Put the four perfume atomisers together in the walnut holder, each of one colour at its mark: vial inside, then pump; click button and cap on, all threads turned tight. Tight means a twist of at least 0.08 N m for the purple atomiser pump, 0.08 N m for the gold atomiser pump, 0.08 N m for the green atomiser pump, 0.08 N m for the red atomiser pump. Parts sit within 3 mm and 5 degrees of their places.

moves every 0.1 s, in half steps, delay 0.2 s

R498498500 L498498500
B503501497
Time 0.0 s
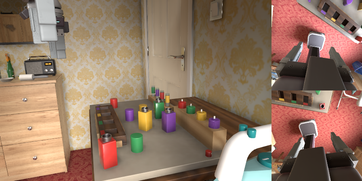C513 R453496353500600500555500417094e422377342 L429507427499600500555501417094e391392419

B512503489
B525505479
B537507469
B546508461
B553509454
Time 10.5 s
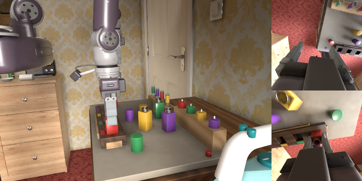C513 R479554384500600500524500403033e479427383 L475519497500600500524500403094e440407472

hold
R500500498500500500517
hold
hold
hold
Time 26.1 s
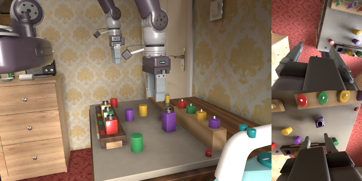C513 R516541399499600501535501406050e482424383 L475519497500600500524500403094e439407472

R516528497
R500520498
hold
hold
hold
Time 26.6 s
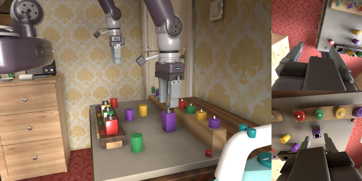C513 R524546398500600500536501407050e487432381 L475519497500600500524500403094e439407472

R500522498500498500500
R500542498500496500500
R500544498
R500534498
R500518498
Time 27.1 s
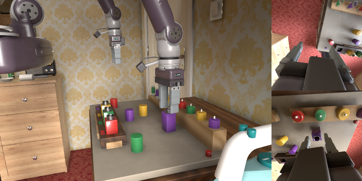C513 R524552398499600500538500408050e489436382 L475519497500600500524500403094e439407472

hold
hold
R498498498500500500460
R498498498500500500460
R498498498500500500461
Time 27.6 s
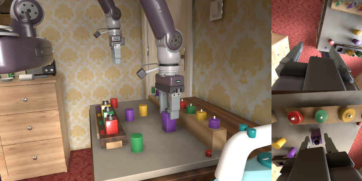C513 R524555398500600500538500408050e490439383 L475519497500600500524500403094e439407472

hold
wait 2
R493468504
R482440512
R459436527500502500500
R436448544500506500500
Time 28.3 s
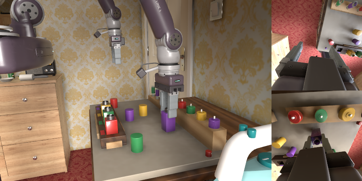C513 R523551399500600500538500408033e487434383 L475519497500600500524500403094e439407472

R422462555500506500500
R415472561500506502500
R411476564500506502500
R409476564500506502500
R409476564500506502500
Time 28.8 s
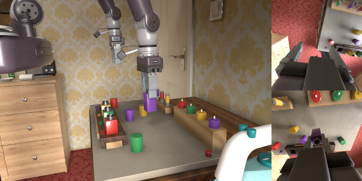C513 R507541411501600500534500406033e477424390 L475519497500600500524500403094e439407472

R409476564502506502500
R409474562502506502500
R411478562500506502500
R411490562500506502500
R414506559502506502500
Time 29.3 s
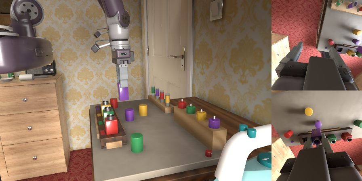C513 R484534428501600500528500404033e461417400 L475519497500600500524500403094e439407472

R436532544502504502500
R461554527
R480554512
R492542502
R498522498
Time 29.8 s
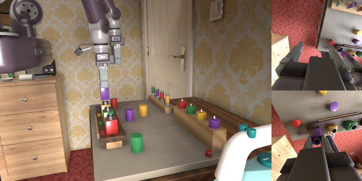C513 R466540441500600499524499403033e451422410 L474519497500600500524500403094e439407472

R498506498
R498500498
hold
hold
R500508498
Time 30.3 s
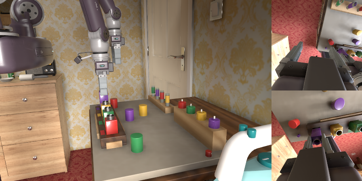C513 R465546442500600500524500403033e451426413 L475519497500600500524500403094e439407472

R498518498500498500500
R497526496
R499528496
R500526498
R500520498
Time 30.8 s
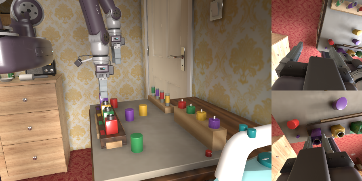C513 R465549442500600500525500403033e452429414 L475519497500600500524500403094e439407472

R498510498
hold
hold
R500500498500500500517
R500496498 L504500497500500500460
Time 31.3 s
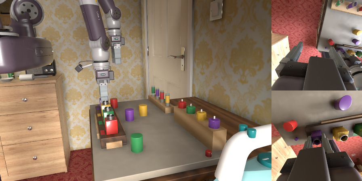C513 R465554442500600500525500403033e453433416 L475519497500600500524500403094e439407472

R499466496 L527512492500500500460
R502436491 L555524488500500500460
R514428468 L576532484500500500478
R526434441 L588538481
R538452418 L592540483
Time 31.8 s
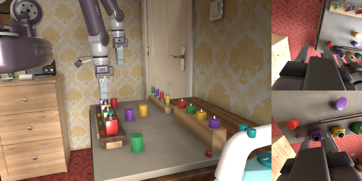C513 R466545441500600500525500403050e452424411 L483523496499600500524500403037e447413472

R544470407 L592540483
R545478403 L590540483
R545478403 L588540483
R544478401 L577538486
R546478400 L561536487
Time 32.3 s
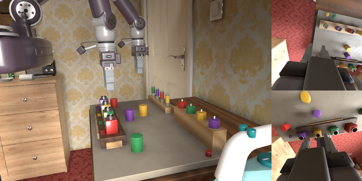C513 R475536421500600501525501403050e458415398 L505533492499600500524500403032e460427471

R546478400498502498500 L537534492
R544478401 L516530497
R544478399 L502516498
R544480399 L498504498
R544480401
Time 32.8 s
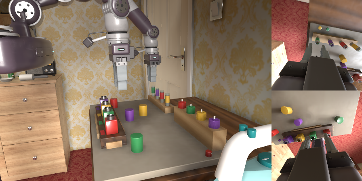C513 R488530396500600501525501403050e465408381 L519543490499600500524500403032e469442470

R544478401
R546478400
R544478401
R544478401
R545478403
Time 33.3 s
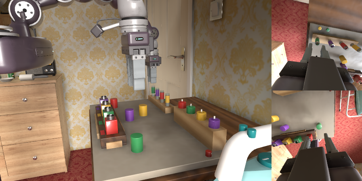C513 R500525370500600501525501403050e469405363 L519544490500600500524500403032e469442471

R539480412
R533484424
R526488439
R519490455
R509492476
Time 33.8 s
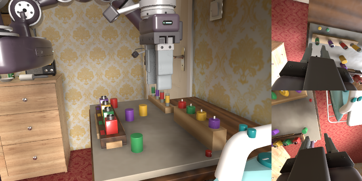C513 R511520347500600501525501403050e472405349 L519544490500600500524500403032e469442471

hold
hold
hold
hold
hold
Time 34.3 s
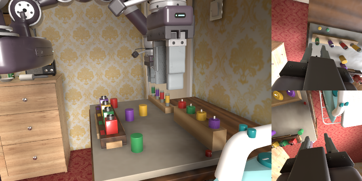C513 R514519341500600500525500403050e472406346 L519544490500600500524500403032e469442471

hold
hold
R496498501
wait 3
L502514500
L506528501
L506528501
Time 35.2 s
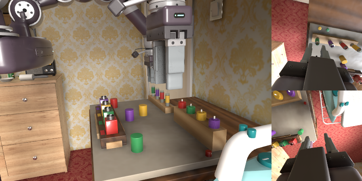C513 R514519341500600500525500403050e472406346 L519544490500600500524500403032e469442470

L502520500
R498498500 L498510498
L498502498
hold
L498498500500500500468
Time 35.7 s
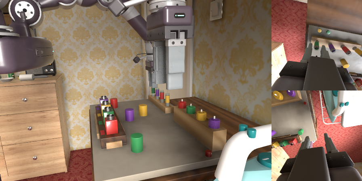C513 R514519342500600500525500403050e472406346 L520550490500600500524500403032e470448471

hold
hold
hold
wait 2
L498466500
L495434497
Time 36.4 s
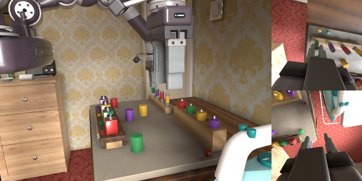C513 R514519342500600500525500403050e472406346 L520550490500600500524500403017e470448471

L491418486
L481422467
L469442441
L456466417
L449480404
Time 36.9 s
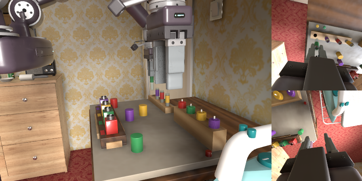C513 R514519342500600500525500403050e472406346 L518534485500600501524500403017e467435468

L446486401498500500500
L446488399
L446488399
Re500502500 L446488401e483464446
L446488401
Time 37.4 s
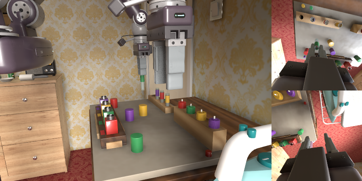C513 R514519341500600500525500403050e472406346 L503529457501600501524501403017e458418451

L446488401
L444490399
L444490399
L446488399
L446488401
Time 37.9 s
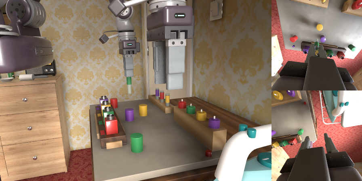C513 R514519341500600500525500403050e472406346 L491527434501600501524501403017e453412439

L447488403
L451490412496500501500
L458494425
L472508453
L485518479
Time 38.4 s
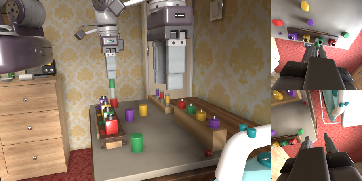C513 R514519341500600500525500403050e472406346 L477524407501600501524501403017e444408422

L494516493
hold
hold
L496498501500500500500
hold
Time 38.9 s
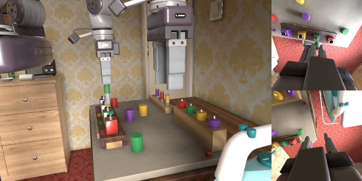C513 R514519341500600500525500403050e472406346 L475527404500600500524500403017e444409420

hold
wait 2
L498498502
L497498505
hold
hold
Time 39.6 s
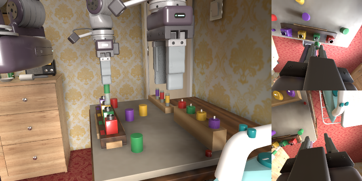C513 R514519341500600500525500403050e472406346 L475527404500600500524500403017e444410420

L498498500
hold
L498504500
L496514503
L496520503
L496524503
L496534503
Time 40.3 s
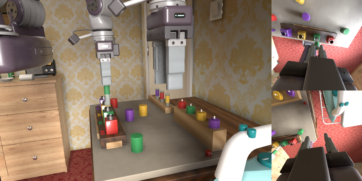C513 R514519341500600500525500403050e472406346 L475529404500600500524500403017e445411420

L498548500
L498556500
L496554503
L496542503
L498528500
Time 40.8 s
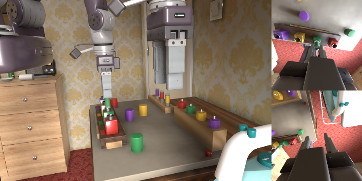C513 R514519341500600500525500403050e472406346 L475540404500600500524500403017e451419417

L498516500
L496506501
hold
hold
hold
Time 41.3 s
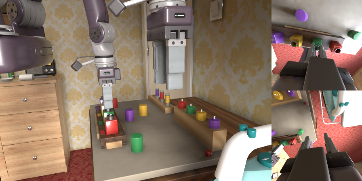C513 R514519341500600500525500403050e472406346 L475547405500600500524500403017e454424415

L498500502500500500515
hold
hold
hold
L500480502
L503448505
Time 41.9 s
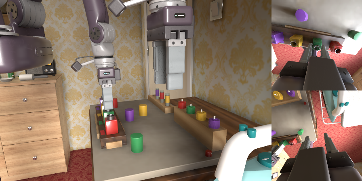C513 R514519341500600500525500403050e472406346 L475548405500600500524500403032e454425415

L523440522
L557462545
L581486563
L588498569
L589502571
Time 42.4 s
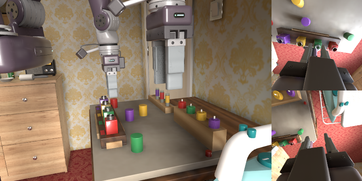C513 R513519341500600500525500403050e472406346 L481538409500600500524500403032e453418421

L587502572
L586502570
L586502570
L588504569
L588504569
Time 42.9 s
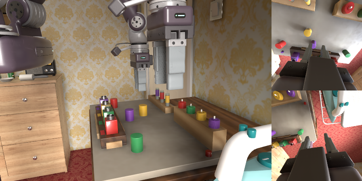C513 R514519341500600500525500403050e472406346 L507539429499600499524499403032e466428436

L582504567
L572504558
L552512542
L525524521
L506526507
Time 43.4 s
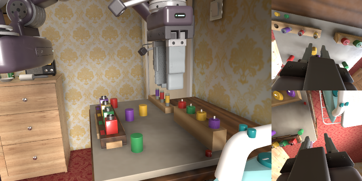C513 R514519341500600500525500403050e472406346 L529540445499600499524499403032e474442445

hold
L498502500
hold
hold
L498512500
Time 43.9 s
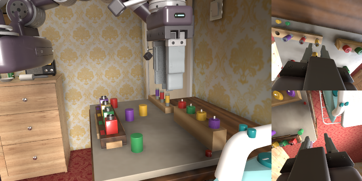C513 R514519341500600500525500403050e472406346 L531544447500600500524500403032e475446446

L498524498
L498524498
L500516500
L498508500
hold
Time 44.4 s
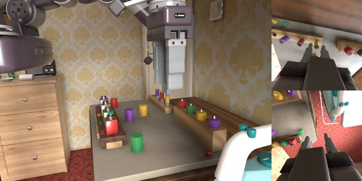C513 R514519341500600500525500403050e472406346 L531549446500600500524500403032e476449445

L496498501
L496498501500500500468
hold
hold
hold
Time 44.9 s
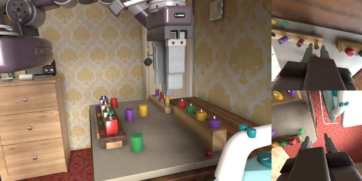C513 R514519341500600500525500403050e472406346 L531550446500600500524500403017e476450445

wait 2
L498466502
L494434501
L474424491
L449436482
L420454472
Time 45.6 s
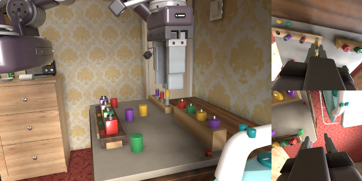C513 R514519341500600500525500403050e472406346 L530541446500600500524500403017e475444445

L400470464
L392478462
L392480462
L392480462
L390478462
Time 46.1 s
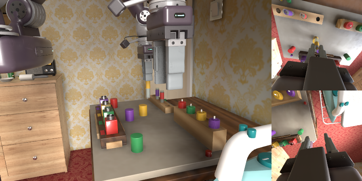C513 R514519341500600500525500403050e472406346 L505531437501600500524500403017e460420440

L390478462
L392480462
L403482465
L416486471
L445504481
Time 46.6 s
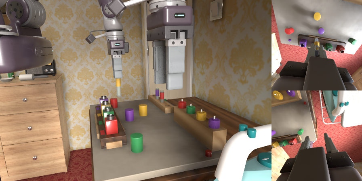C513 R514519341500600500525500403050e472406346 L477526427501600500524500403017e445407434

L474518491
L489516498
hold
hold
L496498501
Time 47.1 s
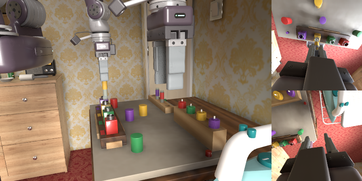C513 R514519341500600500525500403050e472406346 L470528424500600500524500403017e443407432

hold
hold
L500506498
L497516496
L498522498
